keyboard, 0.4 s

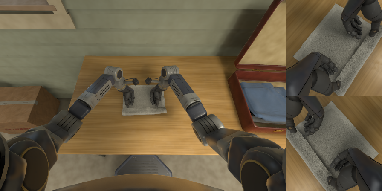R 72 723 356, 0 76 -64, -38 60 71, 22, tips 15 29 124, 21 65 125, 4 65 125, -12 66 122, -28 68 109. L -83 721 351, 1 77 -64, -37 -59 -72, 22, tips 14 -29 125, 21 -65 125, 4 -65 125, -12 -66 122, -28 -68 109. Base. Head 1 60. Camera 1561, 0 87 50, 100 0 0

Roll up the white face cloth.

R> r1 w8 i3 index 0 1 0 ring 0 1 0 little 0 1 0 L> w8 i3 z2 middle 0 -1 0
